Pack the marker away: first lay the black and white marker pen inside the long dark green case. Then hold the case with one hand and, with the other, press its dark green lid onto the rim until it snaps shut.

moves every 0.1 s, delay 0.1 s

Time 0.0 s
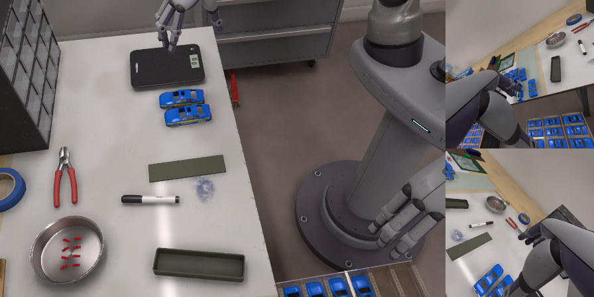C553 R485639435501600499414500449105t516488636i528615637m505616638r482616634 L572639324500600500586500552105t517512636i528385637m505384638r482384634

hold
Rm500498500
Rm500480500r501490502
Rm500458495r504459498
Rm500437476r506432479
Rm500443461r505433459
Rm500466468r503461465
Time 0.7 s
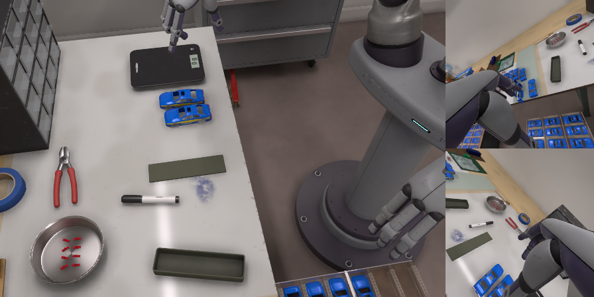C553 R485639435501600499414500449082t516488636i528615637m506558624r487558624 L572639324500600500586500552105t517512636i528385637m506384638r482384634

Rr501484475
Rm500497495r500495488
hold
Rr500499497 Lm500501500
Lm500519500r501510502
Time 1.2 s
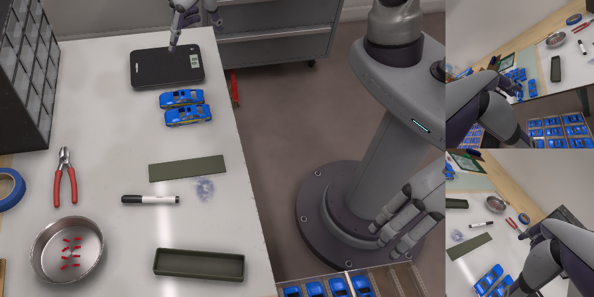C553 R485639435501600499414500449071t517488636i528615637m505536599r489531589 L572639324500600500586500552105t517512636i528385637m506384638r482384634

Lm500542495r504541499
Lm500564476r506569479
Li500501500m500558461r505567459
Lm500534468r503539464
Lr501514480
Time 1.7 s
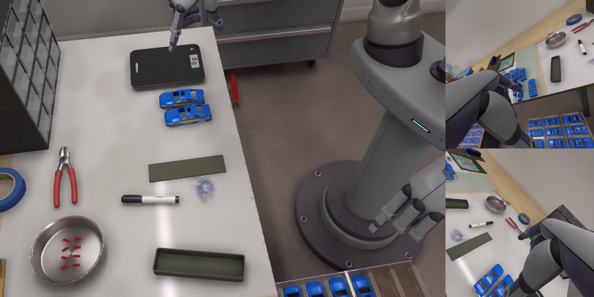C553 R485639435501600499414500449071t517488636i528615637m506536599r489531589 L572639324500600500586500552074t517512636i528386637m505458609r489461606

Lm500503495r500505490
Ri500499500 Lr500503492
R497505494501498501500t500506501i499494501 Lr500502494
R491513484503495503500t500511501i499489501
R487519475505493504500t500512501i499487501
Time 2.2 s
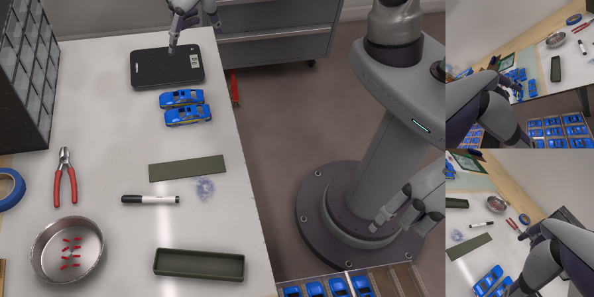C553 R484641433500600501415500447065t517491637i528610638m505536599r489531588 L572639324500600500586500552071t517512636i528386637m505464599r489469589

R485522470506492505500t500512500i499489500
R483523468506492505500t500512500i499490500
R483522468505492505500t500511500i499490500
R483522467504491505500t500512500i499490500
R482522468504491505500t500511500i499490500
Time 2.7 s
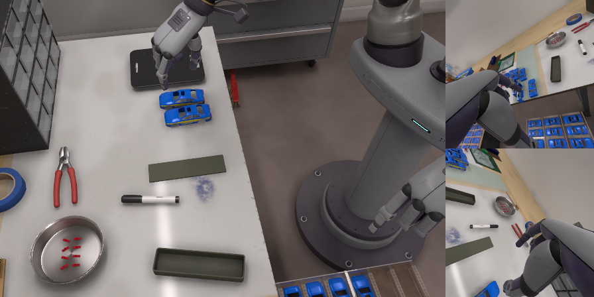C553 R475653417490599511425500434037t517510637i526592639m506536599r489531588 L572639324500600500586500552071t517512636i528386637m506464599r489469589

R482522469503492505500t500504500i500494500
R483522468502492505500t500509499i499490498m500499498r500499498
R483522468502492505500t500499500i500496500m500500499r500500499
R482521469502491505500t500502500i500498500m500500501r500501500
R482522468501491505500t501511498i499487497m500499498r500500498
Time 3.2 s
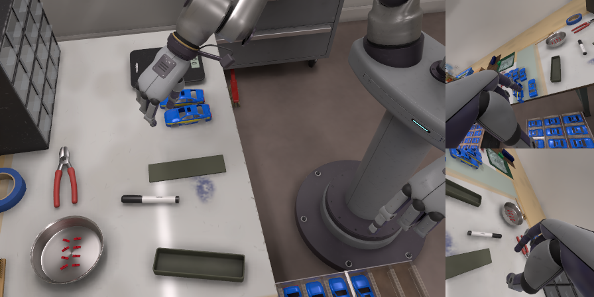C553 R465665399480597514436498423021t517520637i525580638m506536598r489530587 L572639324500600500586500552071t517512636i528386637m505464599r489469589

R483523469501491505500t500502500i500501500m500500501r500500501
R483524469500491506500i500504500
R483523470499491507500m500501501
R483525471498490507500
R484526473497489507500t500499500
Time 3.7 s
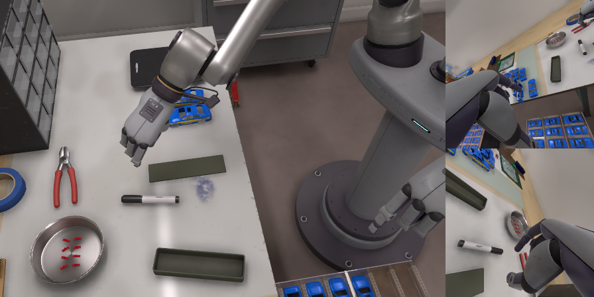C553 R455678382468594510451493413020t517522637i525581638m505536599r489531588 L572639324500600500586500552071t517512636i528386637m506464599r489469589

R486528476497488508500
R488527480496488509500
R492526486496489509500
R495523492496490509500
R498516496497493507500
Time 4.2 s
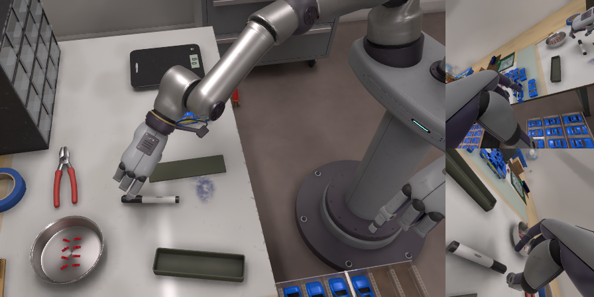C553 R449693371454588496472481406020t517522637i525581638m506536598r489531588 L572639324500600500586500552071t517512636i528386637m506464599r489469589

hold
hold
hold
R500501500t500501500i500501501
R499506500500499500500t500505500i500497501
R499512501i500496500
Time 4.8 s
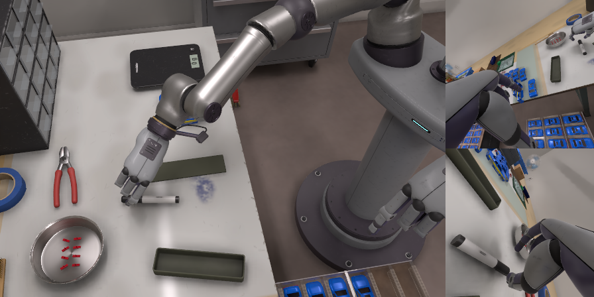C553 R448695370450586492477478405020t517522637i525582638m505536598r489531588 L572639324500600500586500552071t517512636i528386637m505464599r489469589

R499514501t500504500i500494500
R499514501i500496499r500500499
R498513501t500507498i499492498m500499497r500499496
R499511500500499499500t500501500i500498500m500499500r500500499
R500506500t500505499i499494499m500499498r500500498
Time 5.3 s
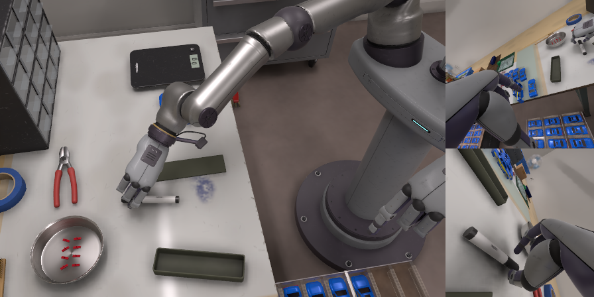C553 R448702371450586492478478405010t517528636i525574637m506536598r489530587 L572639324500600500586500552071t517512636i528386637m505464599r489469589

Rt499497501i500503501m500501502r500501502
Rt500497501
Rt500499501i500501501r500500502
Rt500504500i499497500
Ri499496500
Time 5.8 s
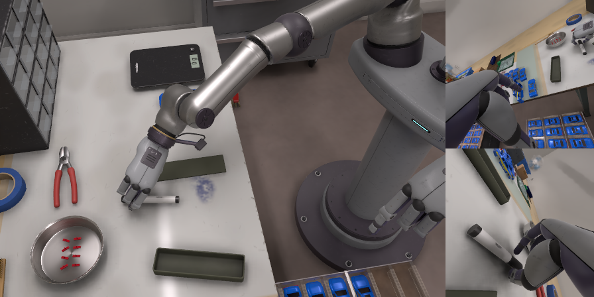C553 R448704371451586491479478405009t516529637i524574638m505537599r489531588 L572639324500600500586500552071t517512636i528386637m506464599r489469589

Rt501505500i500495500
Ri500496500
Rt500503500i499495500
Rt500504500i500495500
Rt501504499i500496499m500499499r500500499
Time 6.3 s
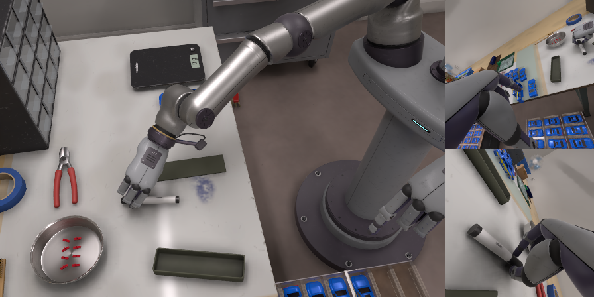C553 R448704371451586491479478405001t516534637i524567638m505537599r489531588 L572639324500600500586500552071t517512636i528386637m505464599r489469589

Rt501509497i499491496m500498495r500499495
Rt502513495i499487494
Rm500498495r500499495
Rt502514496i499487495m500498495r500499495
Rm500498495r500499495
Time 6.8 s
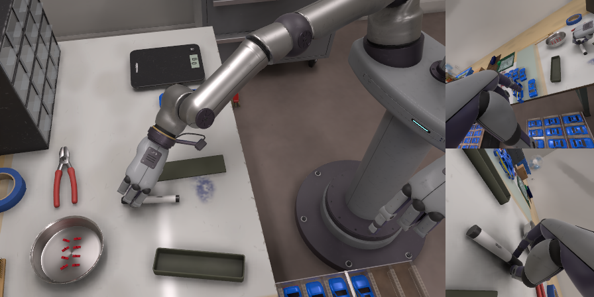C553 R448704371451586491479478405000t516536636i524565637m505535594r489530583 L572639324500600500586500552071t517512636i528386637m505464599r489469589

Rm500498495r500499495
Rt503515496i499486495m500498495r500499495
R500498500m500499495r500499495
R501487498500501499500m500499495r500500495
R503474495m500499495r500500496
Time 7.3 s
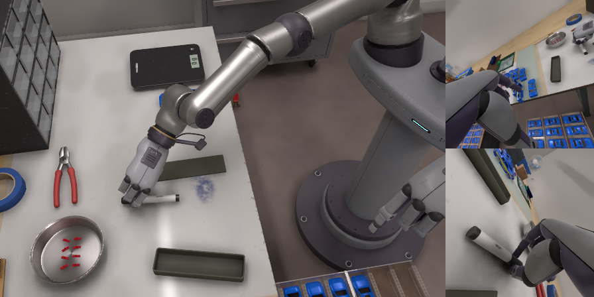C553 R448704371451586491478478405000t516536636i524565637m506533588r489528575 L572639324500600500586500552071t517512636i528386637m506464599r489469589

R508465489500501498500m500499495r500500497
R514464482501502497500m500499495
R521468473501502498500
R524477469501502499500m500500496
R524485467502502501500
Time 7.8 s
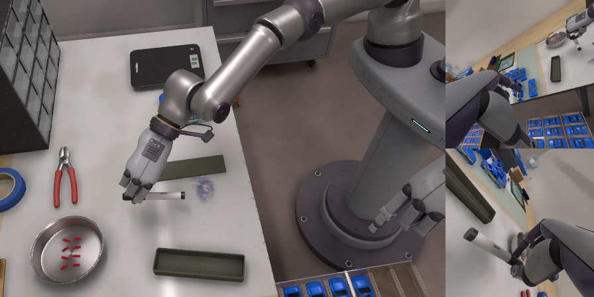C553 R454687362454588493475479405000t516537636i524565637m506531581r489528570 L572639324500600500586499552071t517512636i528386637m505464599r489469589

R524491467502502502500
R523497469501502503500
R521500473501502505500
R520502474501501505500
R521505472501501507500
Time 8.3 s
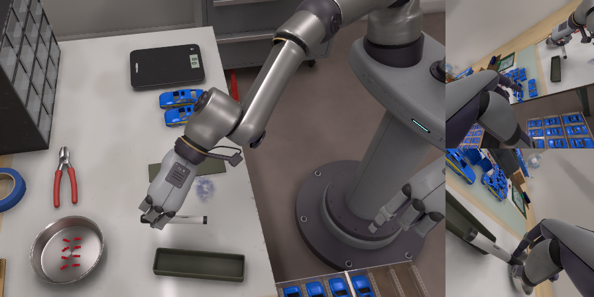C553 R467683346450587498473483405000t515537636i524565637m505532579r489528570 L572639324500600500586499552071t517512636i528386637m505464599r489469589

R523510469502502510500
R522515472503502511500
R516517479504501513500
R509514487503501511500
hold
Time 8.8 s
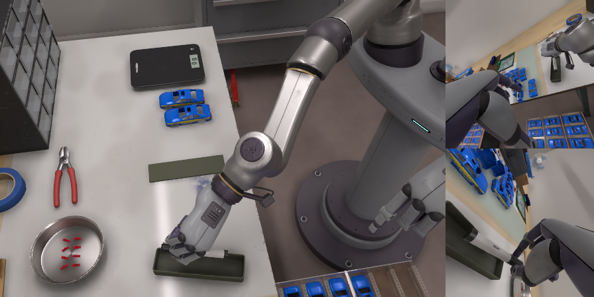C553 R478689332436577505473484405000t515537636i524565637m506532579r489528570 L572639324500600500586499552071t517512636i528386637m505464599r489469589

R500501499
hold
hold
R499505500500501498500
R499511501499503496500
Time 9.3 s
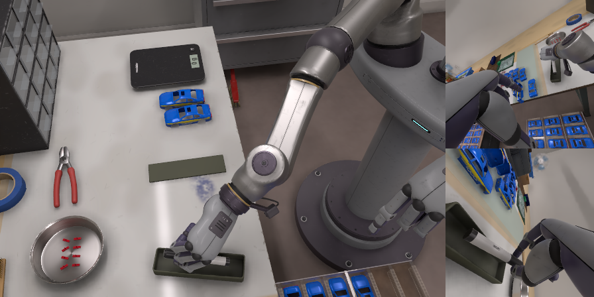C553 R478690331433574506473483405000t515537636i524565637m505532579r489528570 L572639324500600500586500552071t517512636i528386637m505464599r489469589

R501515500499504495500
R501513500499503496500
R502509500500501497500
R500503501500501499500
hold
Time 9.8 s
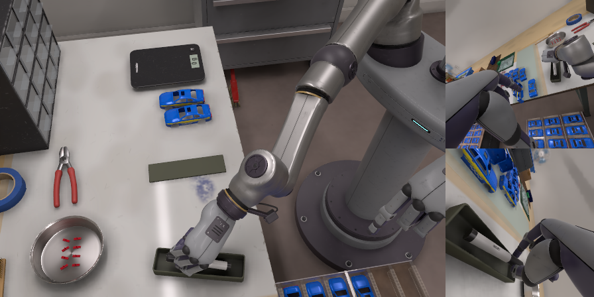C553 R478697331439579508468484407000t515537636i524565637m505532579r489528570 L572639324500600500586500552071t517512636i528386637m506464599r489469589

hold
R500500500
hold
Rt503511497i499489496
R500501500500500499500t501504499i500496499
Rt500499500i500501500
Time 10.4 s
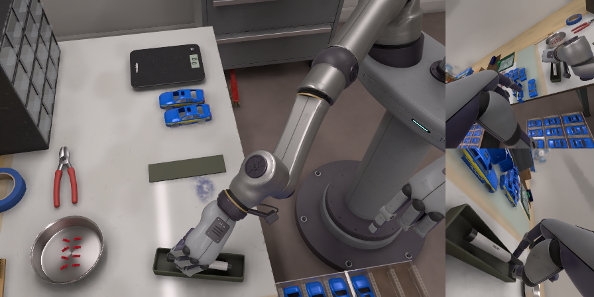C553 R479697331439579508467484407000t515537636i524565638m506532579r489528570 L572639324500600500586500552071t517512636i528386637m505464599r489469589

R500501500t500499500i500501500
R500501500t500498500i500502500
Rt500498500i500502500
Rt500497500i500503500
Rt501497500m500501509r500501508
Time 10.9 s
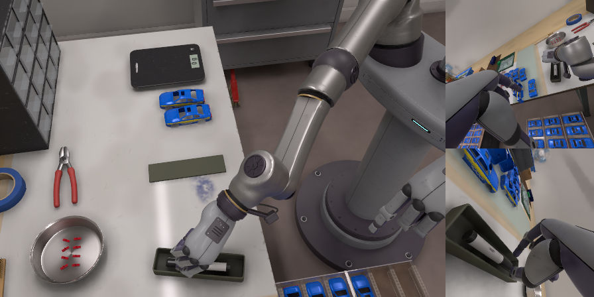C553 R479697331439579508467484407000t515534636i524569638m505532578r489528570 L572639324500600500586500552071t517512636i528386637m505464599r489469589

Ri500502500m500502510r500501510
R500499500t501498500m500502510r500502510
R500490500i500501500m500503510r500502509
R500481500m500503509r500501508
R500476500m500502507r500501505
